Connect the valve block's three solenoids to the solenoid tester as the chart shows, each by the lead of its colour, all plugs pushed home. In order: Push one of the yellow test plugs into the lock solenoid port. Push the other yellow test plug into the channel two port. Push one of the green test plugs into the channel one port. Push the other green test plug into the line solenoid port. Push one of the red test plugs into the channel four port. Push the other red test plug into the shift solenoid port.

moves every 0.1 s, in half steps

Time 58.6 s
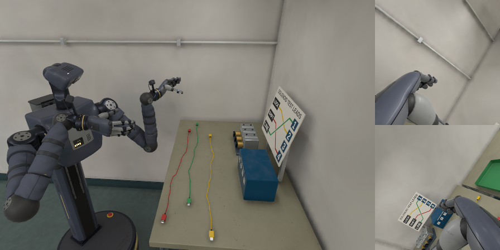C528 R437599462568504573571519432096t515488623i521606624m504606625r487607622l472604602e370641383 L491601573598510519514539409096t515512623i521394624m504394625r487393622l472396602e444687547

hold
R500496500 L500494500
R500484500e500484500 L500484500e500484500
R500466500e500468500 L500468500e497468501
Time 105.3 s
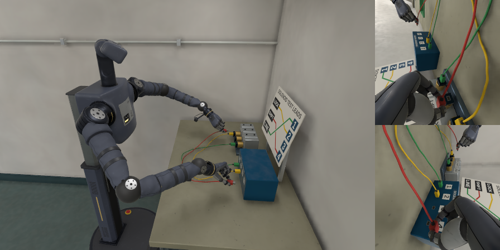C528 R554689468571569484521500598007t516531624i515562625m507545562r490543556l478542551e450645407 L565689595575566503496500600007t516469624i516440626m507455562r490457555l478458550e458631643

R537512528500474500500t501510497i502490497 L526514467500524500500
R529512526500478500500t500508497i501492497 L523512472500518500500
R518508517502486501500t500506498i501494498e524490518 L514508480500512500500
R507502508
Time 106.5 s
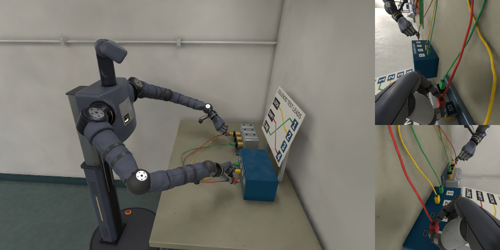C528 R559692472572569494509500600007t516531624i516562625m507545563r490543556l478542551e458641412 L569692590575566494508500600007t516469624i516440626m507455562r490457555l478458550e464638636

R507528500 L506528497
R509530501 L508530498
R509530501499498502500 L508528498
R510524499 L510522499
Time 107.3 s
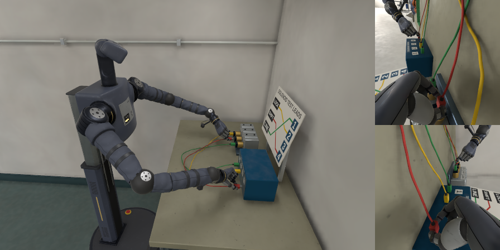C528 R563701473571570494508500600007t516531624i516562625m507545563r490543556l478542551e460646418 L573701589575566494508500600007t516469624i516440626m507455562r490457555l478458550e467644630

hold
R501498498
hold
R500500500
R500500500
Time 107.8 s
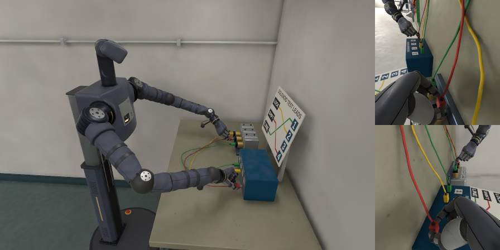C528 R563701472572570494508500600007t516531624i516562625m507545563r490543556l478542551e460646418 L573701589575566494508500600007t516469624i516440626m507455562r490457555l478458550e467644630

R503500499 L503498499
R507500500 L507498500
R510500499 L510500499
R510500499 L510500499
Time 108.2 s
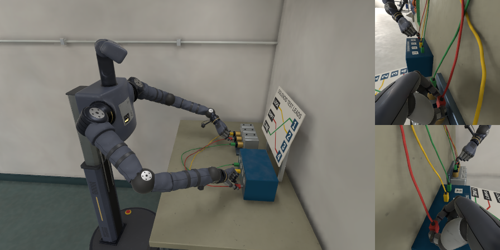C528 R565701472572570494508500600007t516531624i516562625m507545563r490543556l478542551e461646419 L574700589575566494508500600007t516469624i516440626m507455562r490457555l478458550e468644629

R509500501 L510498499
R510498499 L509498501
Rt499507498i501493498 L509500501
Rt498509498i501491498
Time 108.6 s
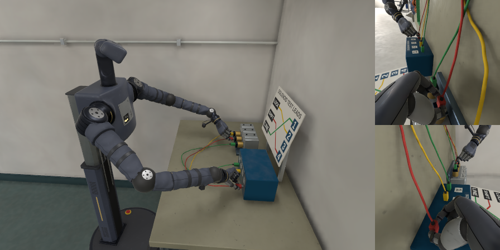C528 R566701472572570494507500600007t517531624i516562625m507545563r490543556l478542551e462646420 L575700589575566494508500600007t517469624i516440626m507455562r490457555l478458550e470644627

Rt498511497i501489497 Lt501484495i502519493
Rt499512497i502487496
Rt499513496i503485495m500500499
Rt500518494i504480493 Lt501480493i504522491
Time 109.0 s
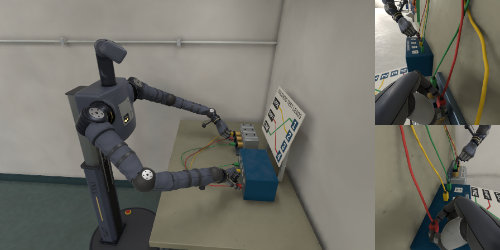C528 R566701472572570494508500600006t516532624i516561625m507545563r490543556l478542551e462646420 L575700589575566494508500600007t517469624i515440626m507455562r490457555l478458550e470644627

R506502497t501526489i505473487 L506500501501502498500t502472489i506529486m500500501l500500501
R508502498498498499500t501528489i504473487 L508500502503504499500t502471488i506530485
R512500495496494500500t501529488i504472486 L512500502504506500500i506530485
R516500493493492500500i505472487 L517500503505508499500l501500500
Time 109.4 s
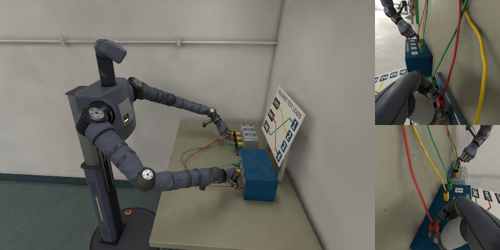C528 R566701472572569495506502600006t516532624i516560625m507545562r490543556l478542551e462646421 L576700589575566493511498599006t517469624i516440625m507455563r490457556l478458551e471644626

R516502493493490500500 L517502503507508500500
R518500492493490500500 L519500504507508500500
R520500493495492501500 L520500505505508499500
R521502491496494500500 L523502504505506499500
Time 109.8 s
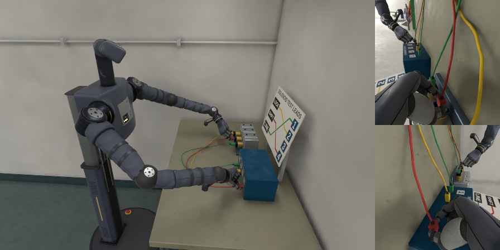C528 R567700472571570497498506600005t518532624i517560625m507545562r490543556l478542551e464645424 L576700589574566490518494598006t518468624i516440625m507455563r490457556l478458551e474643624

R524502491494494499500 L527502506505506499500t499472489i506531485m500500499
R527502490494492499500 L527502506505506499500
R529502489494494499500 L529502505505506499500t500472488
R529504489494496499500t500528488l500500499 L531502506505504499500
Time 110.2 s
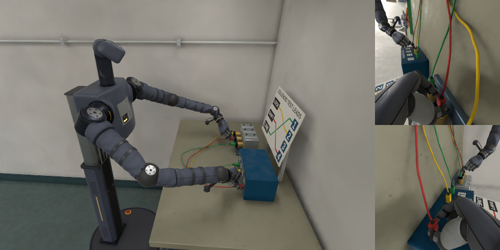C528 R568700471571570499492509599005t520533623i517561625m507545562r490543556l478542551e466645426 L577700589574567488524490597006t519467624i516439626m507455562r490457556l478458551e477643621

R529504489 L531502506
R527504490 L529502505
hold
hold
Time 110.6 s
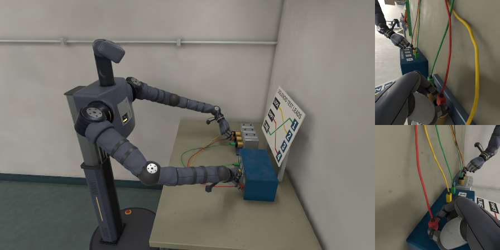C528 R569700471571570499491511599004t521535623i517563626m507545562r490543556l478542550e467644428 L578700589573567488525489596004t521466623i515438626m507455562r490457556l478458551e478642620

R519506490t498519493i502476491 L520502505t498480493i504526490
R511506493t499507498i500491498 L514502503t499493498i501509498
R506506497t500499500i501501500 L505504503t499501500i498500500
R503504499t500498500i501502500 L500506500t498502500i495499499e492496514
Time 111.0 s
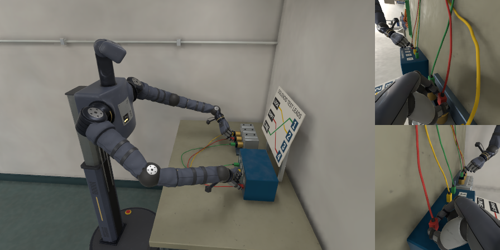C528 R569700471572570499491511599005t521535623i516565626m507545562r490543556l478542550e466644426 L578700589574566489524489596006t522466623i517436627m507455562r490457556l478458551e477642622

R499504502t500496500i501502499 L499504497t499504500i499498499
R495500501t500496500i501503500 L494498499t499504500i498497499
R480482502t497489501i500509500m500499505r500498503l501498504e493486473 L479482500t497513501i499489499m500501505r500502504l500502504
R468464503t496489501i499507500m500498507r500499503l500499503 L467464502t496511501i500491499m500502507l500501503
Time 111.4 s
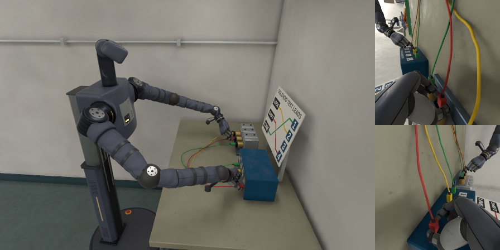C528 R568699471572570498492511599014t520528623i517570626m507545564r490542557l478541551e465644423 L577699589574566489524489596015t520473623i515431626m507455564r490457557l478459552e475641625

R454450504t495492501i498504500m500499508r500498507l501498505 L453450505t496507501i500495500m500501508r500502506l501501506
R444446505m500500506r500500504l501499503 L444446505t497502500m500500506l501501504
R435444504i499500500m499500504r500500504 L437444505m500500504r500500504l501501504
R432446507m499500503r500500502l500500502 L433446505t499500500m500500503r500500502l500500502
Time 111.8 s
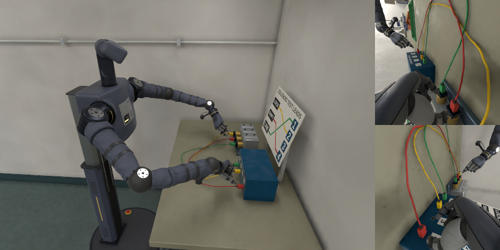C528 R556688472572570498492512599024t516520624i515574626m506543572r490541563l479539556e459638410 L566688590574566490524489596024t516480624i515425626m507457572r490459563l479461558e464634637

R434454506r500500502 L434454506r500500502l500500502e448450551
R441462506r500500502l500500502 L441462506r500500502
R454470504 L452470503
R464478502r500499501l501500502 L464480502
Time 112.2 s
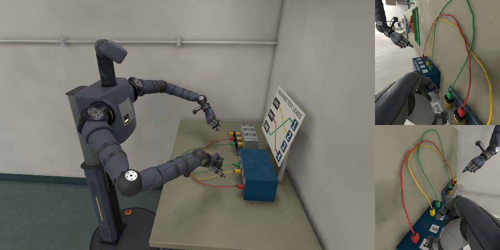C528 R543680473572569498492511599024t515520624i515574626m506543574r490541565l478539558e452633402 L553679591574566490524488596024t516480624i515425626m507457574r490459566l479461560e454625646

R480488502 L480490502
L495496501r500501500
hold
hold
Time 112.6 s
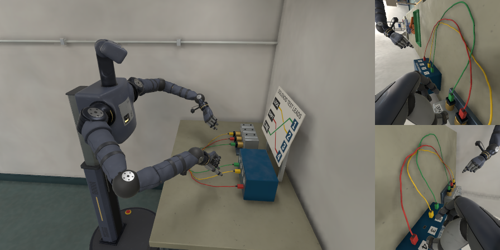C528 R541678474572570498492511599024t515520624i515574626m506543574r490540566l479539560e451633400 L550678591574566489524489596024t516480624i515425626m507457574r490460566l479461560e452623648

hold
R498500499
hold
R498500499
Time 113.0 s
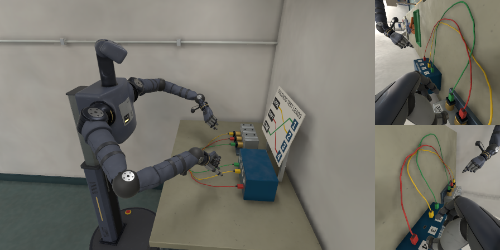C528 R541678474572570498492511599024t515520624i515574626m506543574r490540566l479539560e451633400 L550678591574566489524489596024t516480624i515425626m507457574r490460566l479461560e452623648

R498500499
hold
hold
hold
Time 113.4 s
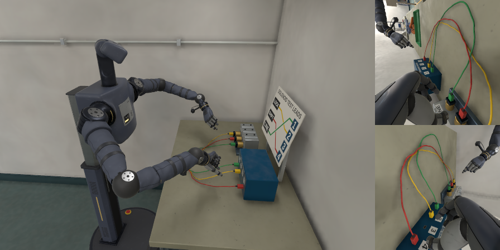C528 R541678474572570498492511599024t515520624i515574626m506543574r490540566l479539560e451633400 L550678591574566489524489596024t516480624i515425626m507457574r490460566l479461560e452623648

hold
hold
hold
hold
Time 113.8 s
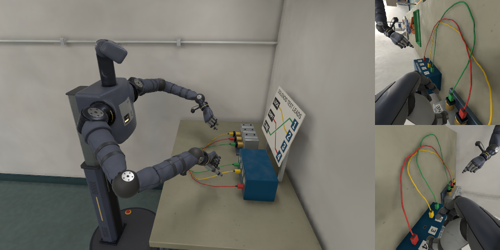C528 R541678474572570498492511599024t515520624i515574626m506543574r490540566l479539560e451633400 L550678591574566489524489596024t516480624i515425626m507457574r490460566l479461560e452623648

done
